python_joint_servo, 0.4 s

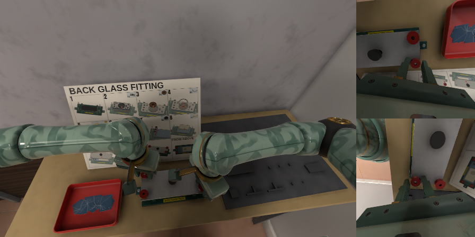R joints 67 33 -87 133 103 -120 -150, 294 -101 64, -1 -1 -100, 95 31 -1, 31. L joints 77 29 -92 120 103 -108 109, 354 76 64, -1 -1 -100, 30 95 -1, 31. Torso joints 314. Base. Head -7 49. Camera 153 -9 547, 66 -8 -75, -12 -99 0
right.servo_j([1.170, 0.581, -1.523, 2.329, 1.789, -2.095, -2.611])
right.gripper.move(0.031)
left.servo_j([1.337, 0.499, -1.600, 2.095, 1.794, -1.882, 1.901])
left.gripper.move(0.031)
torso.move(0.314)
base.move(0.000, 0.000, 0.000)
head.move(-0.119, 0.849)

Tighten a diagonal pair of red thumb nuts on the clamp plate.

right.servo_j([1.161, 0.579, -1.513, 2.325, 1.798, -2.103, -2.791])
right.gripper.move(0.000)
left.servo_j([1.356, 0.496, -1.618, 2.095, 1.793, -1.865, 2.075])
left.gripper.move(0.000)
